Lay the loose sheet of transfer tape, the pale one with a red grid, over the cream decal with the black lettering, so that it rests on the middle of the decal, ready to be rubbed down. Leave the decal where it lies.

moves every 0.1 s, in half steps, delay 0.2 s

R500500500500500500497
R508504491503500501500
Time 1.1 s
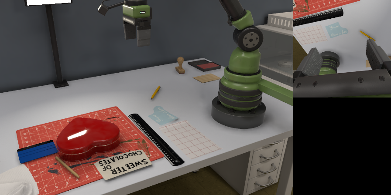C525 R490555472500600500457500590093

R520512477505500503494
R536524456510500505500
R551534439515500506494
R563544424517500507500
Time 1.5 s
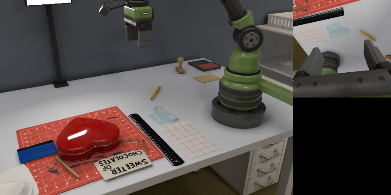C525 R494557467498600504457496590079

R572550413518498509494
R577556407518498509500
R578558405518498509494
R578560405518500509500
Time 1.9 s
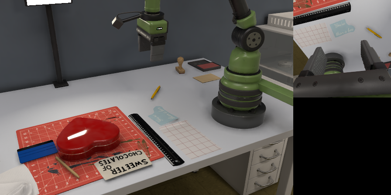C525 R504565455494599513457485589073

R578562405518500509494
R578564406518500509500
R577568407518500509494
R575572408518500509500
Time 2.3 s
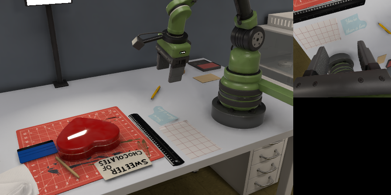C525 R517575439488596524458473587061

R573576408517500507494
R570580411517500507500
R566586415517500507500
R560594421518500509500
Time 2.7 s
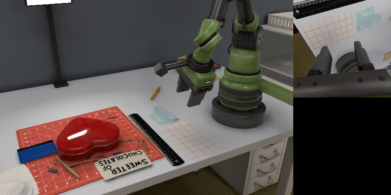C525 R529587424483593534460462583049

R554604427518498509500
R542608444518498509500
R531606460518500509500
R518596477515500508500
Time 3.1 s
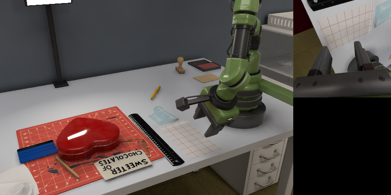C525 R538603412478587544461451578049

R509584489513500506500
R501566497508500504500
R500548500
R498528501
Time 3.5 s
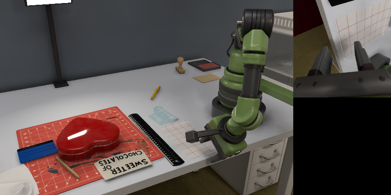C525 R541618409475582551464443574049

R498514501500500500500
hold
hold
hold
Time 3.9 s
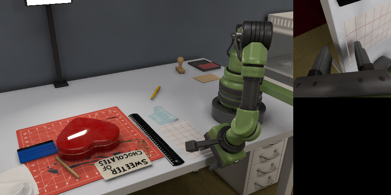C525 R540621409474582551464443574049

hold
R503504501500498500500
R505506503
R505510503
R503510501
R500510500
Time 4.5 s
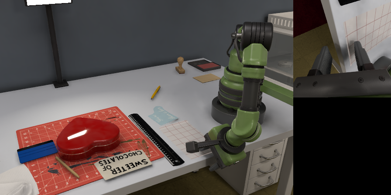C525 R541622410474582551463443573049

R500510500
R500510500
hold
R500500500
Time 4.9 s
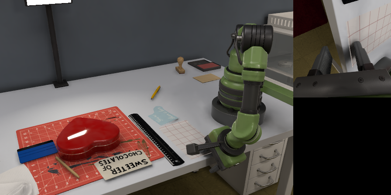C525 R541624410474582551463442573050

R500500500497500499500
hold
hold
hold
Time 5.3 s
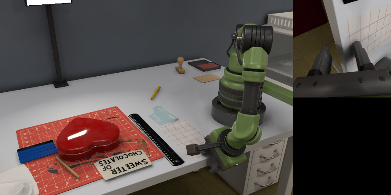C525 R541624410474582551463443573049

hold
R500480500490498495500
R499456503479498488500
R499422504467500484500
R497396505461502479500
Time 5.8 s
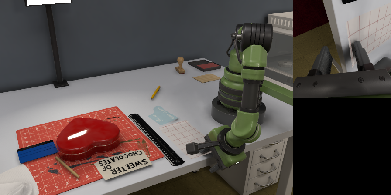C525 R541621410476585547461447576049

R494378506460508480500
R488368508460514480475
R479364513461524484500
R470366518464530487460
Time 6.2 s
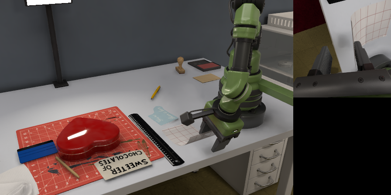C525 R540600411489597524460474588034

R463374521470538491476
R453388518474540492500
R446408508477544495500
R440430497480544496500
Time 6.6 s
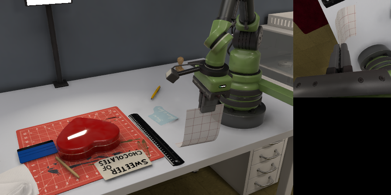C525 R534581414497600509476491597002

R442452492482540497500
R448470490487534498500
R466486492491522499500
R482494496
